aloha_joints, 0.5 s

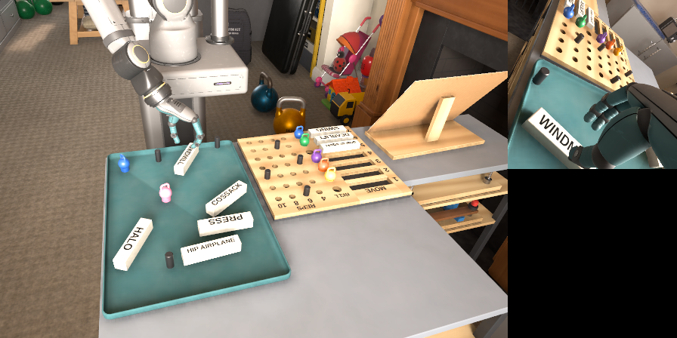R joints 82 47 54 138 0 15 -98, 335 -14 69, 0 0 -100, 49 87 0, 32, tips 12 17 105, 18 62 106, 3 62 105. Torso joints 515. Base. Camera 1096 -95 548, -76 26 -60, 29 96 5
[1.431, 0.826, 0.944, 2.412, -0.004, 0.260, -1.704, 0.40, 0.012, 0.017, 0.105, 0.018, 0.062, 0.106, 0.003, 0.062, 0.105, 0.515, 0.000, 0.000, 0.000]

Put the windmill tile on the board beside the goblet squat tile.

[1.358, 0.953, 0.827, 2.360, -0.056, 0.195, -1.741, 0.38, 0.013, 0.019, 0.105, 0.018, 0.060, 0.106, 0.003, 0.060, 0.105, 0.515, 0.000, 0.000, 0.000]
